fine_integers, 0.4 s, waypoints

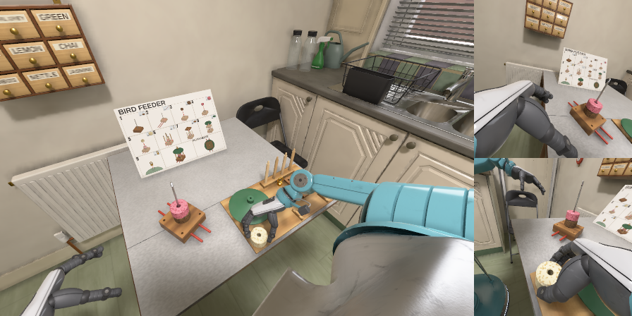R 299 -325 782, -25 43 -87, 86 50 0, 50, tips 15 14 124, 21 79 125, 4 80 125. L 454 32 895, 0 -82 -57, -100 0 0, 96, tips 15 12 123, 21 -106 124, 4 -106 125. Base. Head -45 41. Camera 130 -60 1368, 54 -54 -65, -70 -71 0
29887,-32507,78164,-13276,-23100,-3518,5046,1514,1394,12449,2139,7893,12534,399,7986,12528,45352,3233,89515,16455,-16399,8587,9600,1513,1201,12308,2121,-10567,12424,411,-10620,12530,0,0,0,-7822,7074

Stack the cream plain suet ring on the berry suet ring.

29879,-32506,78824,-13275,-23101,-3521,3469,1619,2834,12241,2107,6991,12430,399,7456,12420,45347,3219,89534,16454,-16398,8587,9600,1513,1199,12309,2121,-10566,12424,411,-10620,12530,0,0,0,-7804,7081
